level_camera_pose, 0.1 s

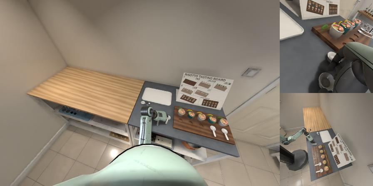R 173 776 407, 2 99 17, 100 -2 4, 28, tips 22 23 129, 22 90 130, 8 52 89, -13 48 80. Base. Camera 787, 0 73 68, 100 0 0
R543694352502599517600498504028t500500500i500500500m500500500r500500500 B500500500

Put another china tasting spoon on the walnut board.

Rt500502500i500499500
